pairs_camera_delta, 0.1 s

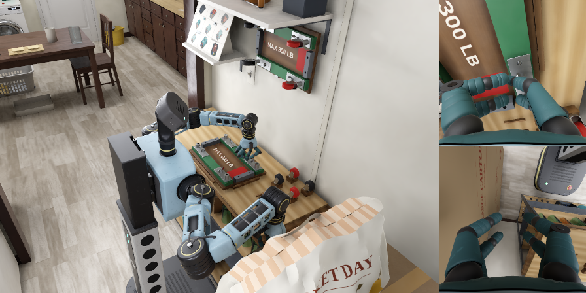R 178 349 1205, 0 82 57, -63 -44 63, 33, tips 19 -25 131, 19 25 131, -19 25 131, -19 -25 131. L 144 62 1775, -1 82 57, 97 -14 22, 0, tips 1 -4 131, 19 -13 106, -19 -13 105, -19 13 106. Base. Camera 1129, 1 -82 -57

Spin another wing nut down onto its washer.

R: position x=+0 y=+0 z=+0 thumb thumb_x=+0 thumb_y=-1 thumb_z=+0 index index_x=+0 index_y=+0 index_z=+0 middle middle_x=+0 middle_y=+0 middle_z=+0 ring ring_x=+0 ring_y=+0 ring_z=+0 | L: position x=+1 y=-9 z=-9 rotation rx=-0.5 ry=+0.0 rz=+0.0 thumb thumb_x=-1 thumb_y=+5 thumb_z=+2 index index_x=+0 index_y=+0 index_z=+0 middle middle_x=+0 middle_y=+0 middle_z=+0 ring ring_x=+0 ring_y=+0 ring_z=+0 | base forward=+0 left=+0 turn_left=+0.0
